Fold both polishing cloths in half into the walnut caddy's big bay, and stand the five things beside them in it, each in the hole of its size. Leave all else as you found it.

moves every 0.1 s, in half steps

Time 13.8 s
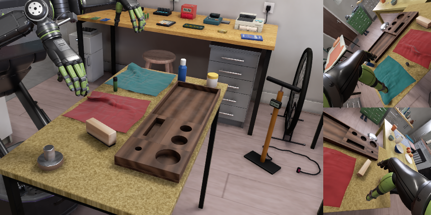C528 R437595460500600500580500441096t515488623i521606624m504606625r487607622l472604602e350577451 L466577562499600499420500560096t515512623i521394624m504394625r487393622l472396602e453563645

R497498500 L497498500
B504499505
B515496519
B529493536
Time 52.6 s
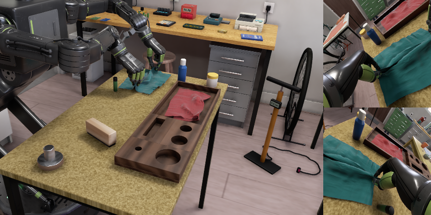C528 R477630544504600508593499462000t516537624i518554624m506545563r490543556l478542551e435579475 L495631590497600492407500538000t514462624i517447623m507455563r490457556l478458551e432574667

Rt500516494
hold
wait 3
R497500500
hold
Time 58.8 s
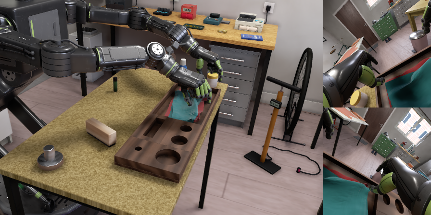C528 R536615484531595497591469473033t515514625i515579626m506544574r490540566l478539559e429575457 L552616530527595483412532535032t515486625i515421625m506457574r490460566l479461559e473579610

R456486515501490527500 L455486514517512523500
R452490517501490530500 L450488512518512524500
R450490518503488531500 L448490515518512524500
R456492515501490527500 L455488514515510521500
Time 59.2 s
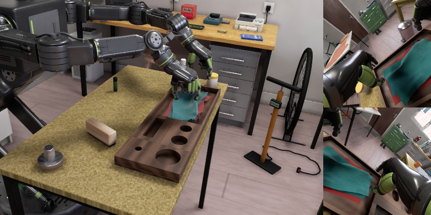C528 R525614488510599499598490481033t515514625i515579626m506544575r490540566l478539559e428570455 L541614534509599494411511545032t515486625i515421625m506457574r490460566l479461559e473574612

R465492513501492521500 L465492510513508518500
R474494508501494516500 L476494504510506513500
R484496504501496510500 L483496503506504509500
hold
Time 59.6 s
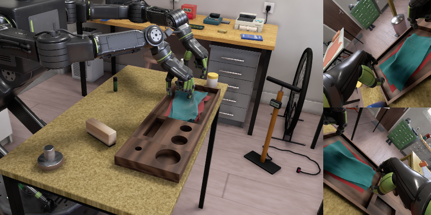C528 R520613490500600500599500484033t515514625i515579626m506544575r490540566l478539559e428568455 L536613535500600500413500549032t515486625i515421625m506457574r490460566l479461559e473572612

hold
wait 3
Rt500498500i500504501m500500504
Rt500490500i503513501m499503521
Rt500481500i505519500m498525542
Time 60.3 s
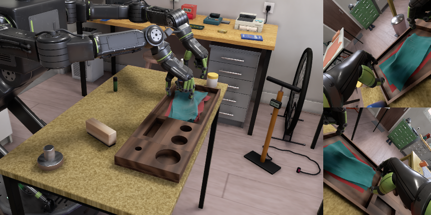C528 R520613490500600500599500484044t515507625i517589627m506544590r490540566l478539559e428568455 L536613536500600500413500549032t515486625i515421625m506457574r490460566l479461559e473572612

Rt501478498i506517498m499548542
Rt501484498i506513498m501556526
Rm502535507
Rm501518500
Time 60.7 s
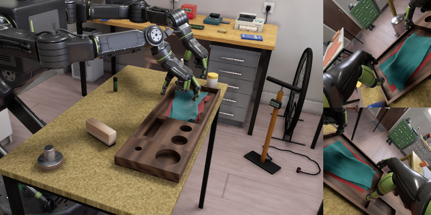C528 R520613490500600500599500484096t515488623i524606624m506602626r490540566l478539559e428568455 L536613536500600500413500549032t515486625i515421625m506457574r490460566l479461559e473572612

hold
hold
hold
R491496503t499516501i500486501m500489500 L496488501
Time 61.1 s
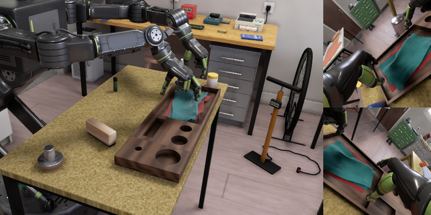C528 R520613490500600500599500484096t516488623i524605625m506606625r490540566l478539559e428568455 L536613536500600500413500549032t515486625i515421625m506457574r490460566l479461559e473572612

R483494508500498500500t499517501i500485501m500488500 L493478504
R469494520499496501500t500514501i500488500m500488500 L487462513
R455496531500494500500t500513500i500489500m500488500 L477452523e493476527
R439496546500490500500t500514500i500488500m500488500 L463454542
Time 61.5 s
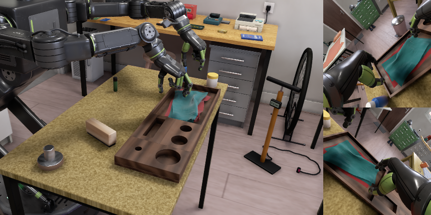C528 R512612496500600500599500488062t515509625i524585626m506588625r490540566l478539559e426567452 L533605540500600500413501549032t515486625i515421625m506457574r490460566l479461559e472568615

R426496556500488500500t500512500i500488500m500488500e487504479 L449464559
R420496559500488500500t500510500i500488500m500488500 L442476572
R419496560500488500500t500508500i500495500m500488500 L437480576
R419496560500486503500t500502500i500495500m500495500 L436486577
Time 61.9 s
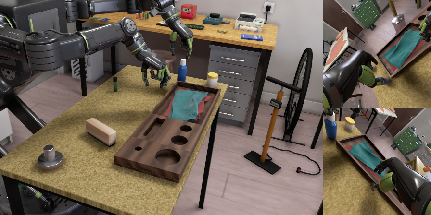C528 R495612509501600500600499498036t515522624i524573626m506573625r490540566l478539559e424567448 L520600555501600500413501549032t515486625i515421625m506457574r490460566l479461559e466567632

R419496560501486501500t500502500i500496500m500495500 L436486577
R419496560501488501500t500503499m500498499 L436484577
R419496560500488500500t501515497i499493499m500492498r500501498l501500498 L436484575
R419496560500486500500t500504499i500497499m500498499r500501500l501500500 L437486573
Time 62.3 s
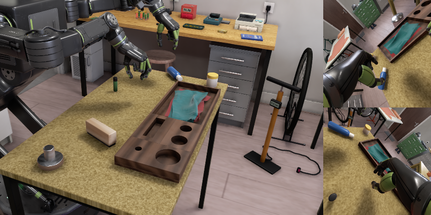C528 R477611523501600500600499508022t515530623i523566625m506567624r490540565l479539558e424565448 L507597573501600499413501549032t515486625i515421625m506457574r490460566l479461559e454567650

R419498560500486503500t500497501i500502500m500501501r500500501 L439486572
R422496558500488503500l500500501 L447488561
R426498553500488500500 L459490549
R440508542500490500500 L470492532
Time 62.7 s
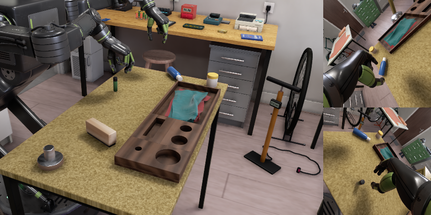C528 R461611535501600499599499517030t515525624i524570625m506570625r490540566l479539559e427564453 L496595586501600499413501549032t515486625i515421625m506457574r490460566l479461559e441568661

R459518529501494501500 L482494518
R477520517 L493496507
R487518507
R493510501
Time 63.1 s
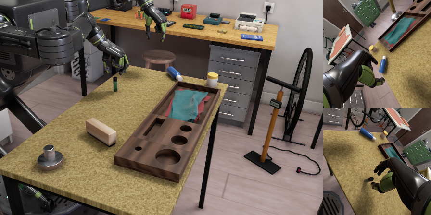C528 R456616539500600500598500519030t515524624i524570625m506570625r490540566l479539559e429566456 L495595587500600500413500549032t515486625i515421625m506457574r490460566l479461559e438568663

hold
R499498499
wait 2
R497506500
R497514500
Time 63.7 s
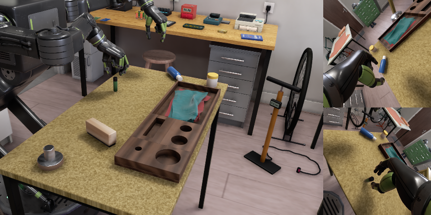C528 R456617539500600500598500519030t515524624i524570625m506570625r490540566l479539559e429567456 L495595587500600500413500549032t515486625i515421625m506457574r490460566l479461559e438568663

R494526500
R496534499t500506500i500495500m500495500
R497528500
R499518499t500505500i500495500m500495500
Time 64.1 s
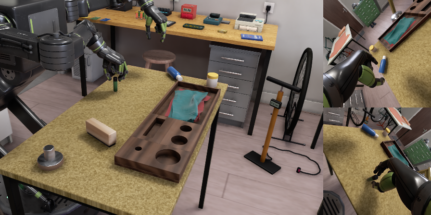C528 R456623539500600500598500519022t515529624i524566625m506566625r490540566l479539559e429570456 L495595587500600500413500549032t515486625i515421625m506457574r490460566l479461559e438568663

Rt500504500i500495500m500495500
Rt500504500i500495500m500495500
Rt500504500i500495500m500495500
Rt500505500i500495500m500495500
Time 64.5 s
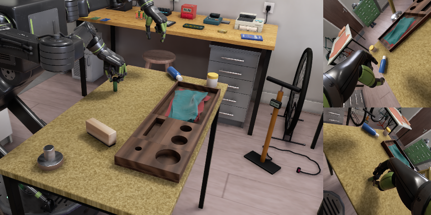C528 R456624539500600500598500519013t515533625i524561626m506560626r490540566l479539559e429571456 L495595587500600500413500549032t515486625i515421625m506457574r490460566l479461559e438568663

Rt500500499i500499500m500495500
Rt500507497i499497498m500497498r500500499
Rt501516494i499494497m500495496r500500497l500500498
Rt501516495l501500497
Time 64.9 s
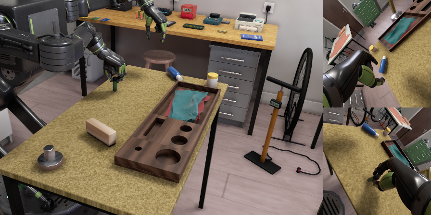C528 R456624539500600500598500519010t515534624i524559625m506559625r490540565l479539559e429571456 L495595587500600500413500549032t515486625i515421625m506457574r490460566l479461559e438568663

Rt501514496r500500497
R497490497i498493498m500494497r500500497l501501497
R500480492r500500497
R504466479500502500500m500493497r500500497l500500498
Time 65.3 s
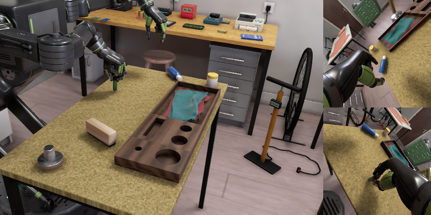C528 R456622538500600500598500519009t515535624i524560625m506559625r490540561l479540555e428570456 L495595587500600500413500549032t515486625i515421625m506457574r490460566l479461559e438568663

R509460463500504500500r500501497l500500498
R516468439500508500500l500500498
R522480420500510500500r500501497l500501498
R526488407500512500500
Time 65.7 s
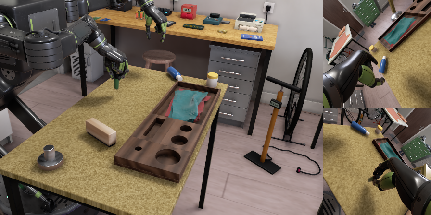C528 R460616526500600500599500513009t515535624i523559625m506559625r490541558l479540553e422566446 L495595587500600500413500549032t515486625i515421625m506457574r490460566l479461559e438568663

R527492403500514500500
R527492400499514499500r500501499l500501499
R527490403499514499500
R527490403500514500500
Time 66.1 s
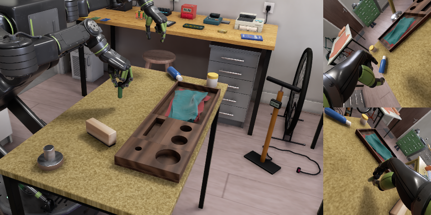C528 R467614504500600500600500502009t515535624i523559625m506559625r490542556l478541551e410566433 L495594587500600500413500549032t515486625i515421625m506457574r490460566l479461559e438568663

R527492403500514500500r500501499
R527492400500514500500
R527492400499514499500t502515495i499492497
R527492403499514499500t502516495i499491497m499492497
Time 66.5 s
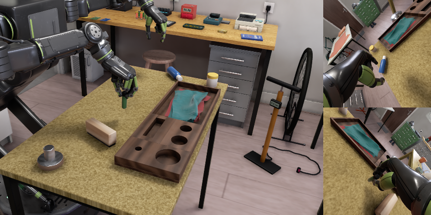C528 R473613482500600500600500492009t515535624i524559625m506559625r490543556l478542551e399567425 L495595587500600500413500549032t515486625i515421625m506457574r490460566l479461559e438568663

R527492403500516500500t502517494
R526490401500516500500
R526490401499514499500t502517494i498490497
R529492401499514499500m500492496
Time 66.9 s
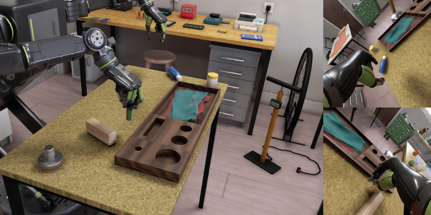C528 R480611460500600499598500481008t515535624i524559625m506558625r490543556l478542551e392567421 L495595587500600500413500549032t515486625i515421625m506457574r490460566l479461559e438568663

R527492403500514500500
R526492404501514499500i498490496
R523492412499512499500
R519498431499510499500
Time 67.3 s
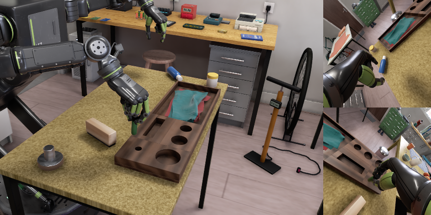C528 R486610439499600500596501471008t515535624i524559625m506558625r490543556l478542551e390567421 L495595587500600500413500549032t515486625i515421625m506457574r490460566l479461559e438568663

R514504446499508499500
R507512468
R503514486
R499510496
